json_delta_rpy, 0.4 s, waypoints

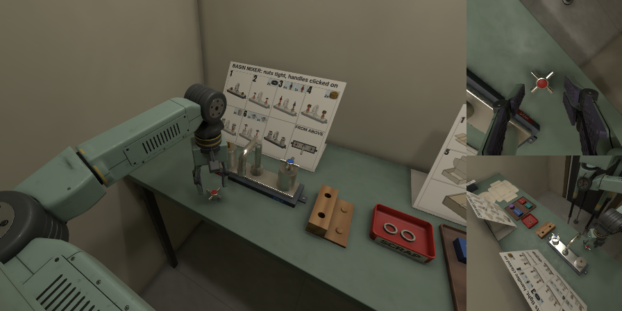R 565 317 67, 0 0 -100, -71 71 0, 58. Base. Head 31 40. Camera 229 44 523, 66 40 -64, 52 -86 0

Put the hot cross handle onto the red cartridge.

{"arm": {"position": {"x": 0.7, "y": 0.1, "z": -40.9}, "rotation": {"roll": 0.0, "pitch": -0.1, "yaw": -1.0}}, "base": {"forward": 0.1, "left": 0.1, "turn_left": 0.0}}
